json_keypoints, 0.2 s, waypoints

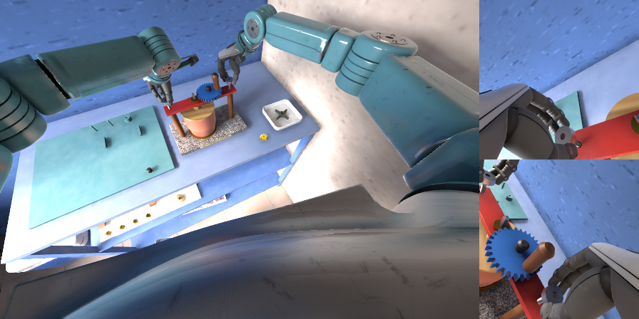R 649 -134 222, 0 1 -100, 82 57 0, 21, tips 16 28 124, 24 65 126, 7 64 125. L 601 103 224, -1 4 -100, -82 -58 -1, 21, tips 16 -28 124, 23 -64 125, 6 -64 125. Base. Camera 100 -19 624, 46 -13 -88, -27 -96 0
{"right": {"points": [649.3, -135.3, 341.7, 632.4, -146.2, 221.6, 666.0, -122.6, 221.8], "thumb": [16.0, 28.0, 124.1], "index": [24.2, 64.5, 125.7], "middle": [6.8, 63.7, 125.0]}, "left": {"points": [602.3, 97.7, 344.2, 584.0, 90.8, 224.0, 617.7, 114.6, 224.6], "thumb": [15.7, -28.0, 124.2], "index": [23.3, -64.1, 124.9], "middle": [5.8, -64.3, 125.3]}, "base": [0.0, 0.0, 0.000]}

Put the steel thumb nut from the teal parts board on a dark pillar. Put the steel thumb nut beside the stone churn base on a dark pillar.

{"right": {"points": [648.8, -134.0, 331.7, 637.6, -140.8, 211.7, 659.4, -125.6, 211.7], "thumb": [18.0, 43.7, 119.3], "index": [22.7, 55.5, 123.3], "middle": [6.4, 56.7, 122.2]}, "left": {"points": [602.2, 98.0, 334.2, 590.0, 95.0, 214.1, 611.8, 110.3, 214.5], "thumb": [16.7, -43.0, 120.2], "index": [22.4, -57.7, 123.0], "middle": [5.6, -55.9, 122.3]}, "base": [-0.1, 0.2, 0.000]}
